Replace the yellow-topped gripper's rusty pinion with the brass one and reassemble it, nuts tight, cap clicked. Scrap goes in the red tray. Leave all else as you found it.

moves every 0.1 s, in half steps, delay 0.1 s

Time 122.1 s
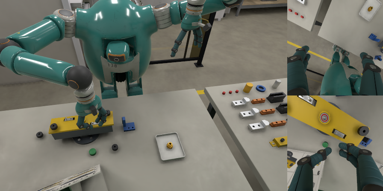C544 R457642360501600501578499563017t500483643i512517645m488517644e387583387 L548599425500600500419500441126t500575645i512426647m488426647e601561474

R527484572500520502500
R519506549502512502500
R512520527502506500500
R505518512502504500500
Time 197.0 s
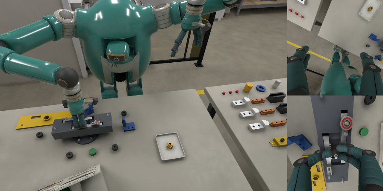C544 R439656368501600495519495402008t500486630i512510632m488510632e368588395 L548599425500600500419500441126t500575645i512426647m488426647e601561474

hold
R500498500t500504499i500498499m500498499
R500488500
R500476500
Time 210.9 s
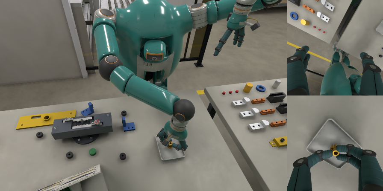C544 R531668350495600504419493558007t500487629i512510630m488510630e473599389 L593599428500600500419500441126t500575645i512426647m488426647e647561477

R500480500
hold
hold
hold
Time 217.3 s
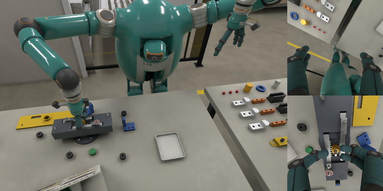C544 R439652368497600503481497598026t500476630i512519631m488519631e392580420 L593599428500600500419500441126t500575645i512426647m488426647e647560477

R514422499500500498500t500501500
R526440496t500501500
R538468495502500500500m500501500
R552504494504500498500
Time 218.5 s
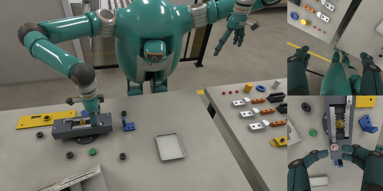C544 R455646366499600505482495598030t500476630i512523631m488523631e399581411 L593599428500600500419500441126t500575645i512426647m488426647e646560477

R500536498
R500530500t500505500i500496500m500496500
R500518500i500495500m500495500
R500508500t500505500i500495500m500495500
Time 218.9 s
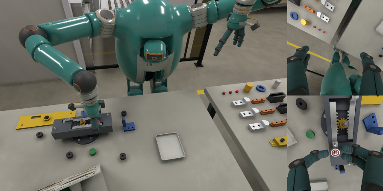C544 R455654366499600505482495598026t500478630i512521631m488521631e399583410 L593599428500600500419500441126t500575645i512426647m488426647e647560477

R500502500t500503500i500495500m500495500
Rt500502500i500495500m500495500
Rt500503500i500495500m500495500
Rt500503500i500495500m500495500
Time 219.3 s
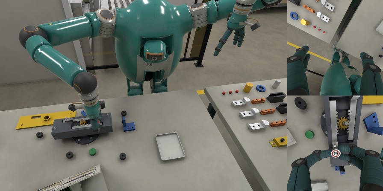C544 R455654366499600505482495598016t500482630i512515631m488515631e400583410 L593599428500600500419500441126t500575645i512426647m488426647e647560477

Rt500500499i500499499m500499499
Rt500502497i500498498m500498498
Rt500504497i500497498m500497498
R500498500i500498499
R500490500i500496499m500496499
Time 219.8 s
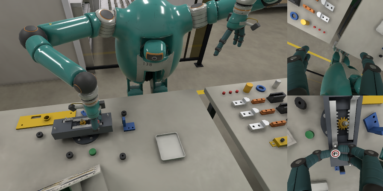C544 R455654366499600505482495598014t500483629i512514630m488514630e400583410 L593599428500600500419500441126t500575645i512426647m488426647e647560477

R500482500t500504499
R500474500
R500472500
R500480500
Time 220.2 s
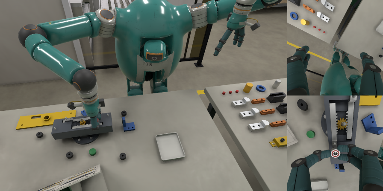C544 R455651366499600505482495598013t500483629i512513631m488513631e399582411 L593599428500600500419500441126t500575645i512426647m488426647e647560477

hold
hold
hold
R492482501
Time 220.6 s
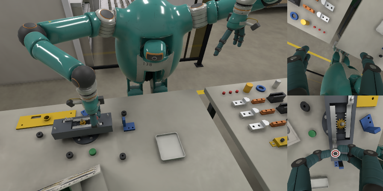C544 R455648366499600505482495598013t500483629i512513631m488513631e399581411 L593599428500600500419500441126t500575645i512426647m488426647e647560477

R480466503
R456462507
R436474509502498502500
R436498509
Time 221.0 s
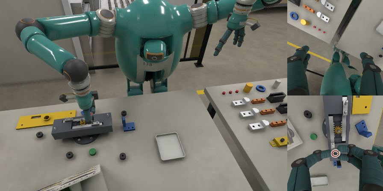C544 R448642367499600505482495598013t500483629i512513631m488513631e396578415 L593599428500600500419500441126t500575645i512426647m488426647e647560477

R450524508502500502500
R470538504
R488538501
R498524500
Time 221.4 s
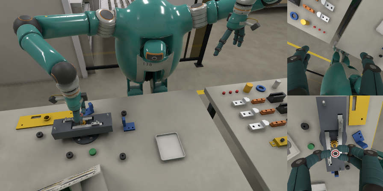C544 R439647368498600506481493598013t500483629i512513631m488513631e392578420 L593599428500600500419500441126t500575645i512426647m488426647e647560477

hold
hold
hold
R500500500498500502500
R500502498496500502500
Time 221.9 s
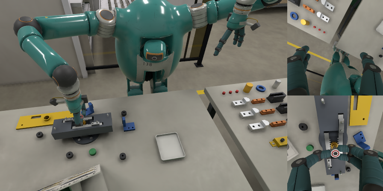C544 R439649368498600506481494598013t500483629i512513631m488513631e392579420 L593599428500600500419500441126t500575645i512426647m488426647e647560477

R500504500
R498508500
R500510500
R500510498
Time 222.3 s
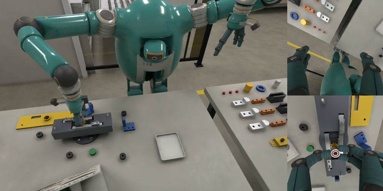C544 R439650368497600505481495598013t500483629i512513631m488513631e392579420 L593599428500600500419500441126t500575645i512426647m488426647e647560477

R500510500
R500512500
R500512500
R500510500
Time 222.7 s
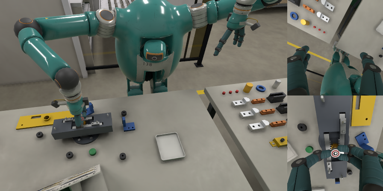C544 R439653368497600505481495598013t500483629i512513631m488513631e392580420 L593599428500600500419500441126t500575645i512426647m488426647e647560477

R500510500
R500508500
R500504500
R500502500
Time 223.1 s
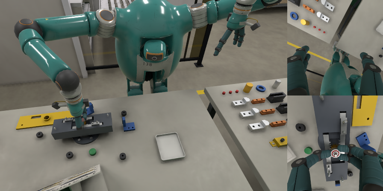C544 R439654368497600505481495598013t500483629i512513631m488513631e392581420 L593599428500600500419500441126t500575645i512426647m488426647e647560477

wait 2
R500500500t500508496i500493496m500494497
hold
Rt500503499i500498499m500498499
Rt500499500i500501500m500501500
Rt500497500i500503500m500503500
Rt500496500i500504500m500504500
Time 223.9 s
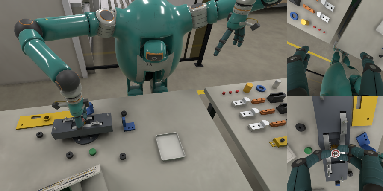C544 R439654368497600505481495598014t500483629i512514630m488513630e392581420 L593599428500600500419500441126t500575645i512426647m488426647e647560477

Rt500495500i500504500m500505500
Rt500494500i500507500m500508500
Rt500497500m500506500
hold
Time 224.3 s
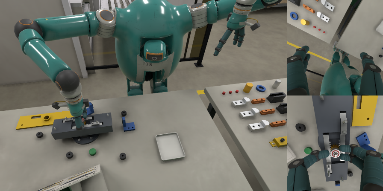C544 R439654368497600505481495598024t500477629i512519631m488519630e392581420 L593599428500600500419500441126t500575645i512426647m488426647e647560477

hold
R500496500
R500476500
R496454502t500497500i500503500m500503500
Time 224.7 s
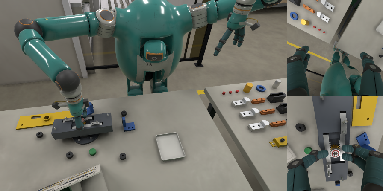C544 R439654368497600505481495598029t500476629i512522631m488522631e392581420 L593599428500600500419500441126t500575645i512426647m488426647e647560477

R478448508t500495500i500505500m500505500
R457454515
R430480525
R408508533500500498500
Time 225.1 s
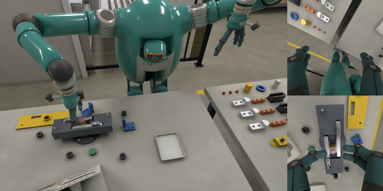C544 R434644370497600504482495598037t500472629i512526631m488526631e389576424 L593599428500600500419500441126t500575645i512426647m488426647e647560477

R396532538
R394542538
R394548536
R396548536500500498500
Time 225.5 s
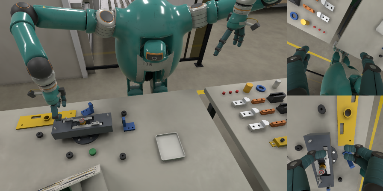C544 R413649378498600504481495598039t500471629i512527631m488527631e383571439 L593599428500600500419500441126t500575645i512426647m488426647e646560477

R408546533
R424544526
R451544516500500500500
R475540508
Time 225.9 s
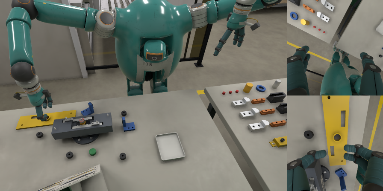C544 R393659384499600505481495598039t500471629i512527631m488527631e381568448 L593599428500600500419500441126t500575645i512426647m488426647e647560477

R490524505
hold
hold
hold
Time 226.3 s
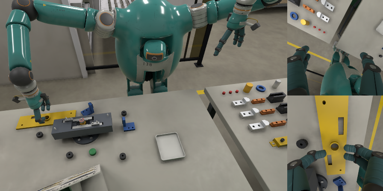C544 R390665386499600505481495598039t500471629i512527631m488527631e381569447 L593599428500600500419500441126t500575645i512426647m488426647e647560477

R500518498
R498536498502500500500
R498542498
R500536498t500506500i500496500m500496500
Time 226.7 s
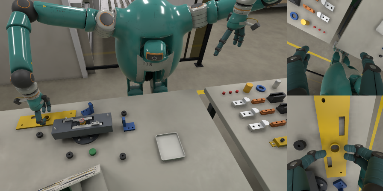C544 R390668386499600505481495598039t500471629i512527631m488527631e381571445 L593599428500600500419500441126t500575645i512426647m488426647e647560477

R500520500t500514500i500488500m500488500
Rt500512501i500488500m500488500
Ri500493500m500493500
R500508504t500496500i500498499m500498499
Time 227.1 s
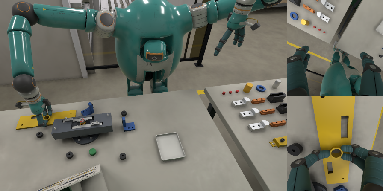C544 R390672385499600505481495598022t500481629i512520631m488520631e381573444 L594599428500600500419500441126t500575645i512426647m488426647e646560477

Rt500502497i500494496m500494496
Rt500508494i500489494m500489494
Rt500511494
R500504500t500514494i500487494m500487494
